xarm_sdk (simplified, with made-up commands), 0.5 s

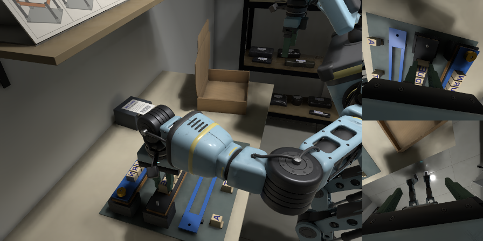R 348 -111 276, 0 0 -100, 0 -100 0, 110. L 505 541 96, 1 0 -100, 99 16 0, 26. Base. Camera 174 972 694, 43 -69 -58, -87 -49 -4
right.set_servo_cartesian([348.2, -111.1, 275.6, 180.0, 0.0, 0.0])
right.set_gripper_position(850)
left.set_servo_cartesian([504.8, 540.9, 96.0, 179.8, 0.3, 99.1])
left.set_gripper_position(199)
base.move(0.0, 0.0, 0.0)

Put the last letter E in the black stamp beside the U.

left.set_servo_cartesian([504.7, 540.9, 84.8, 179.8, 0.3, 99.1])
left.set_gripper_position(168)
